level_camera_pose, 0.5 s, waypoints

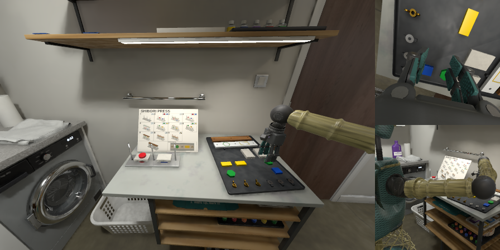R 422 427 533, -1 100 1, -8 -1 100, 48. Base. Camera 540, 0 43 91, 100 0 0
R605607383499600501492499600048 B500500500

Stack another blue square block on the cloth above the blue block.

R626616381499600501492499600048
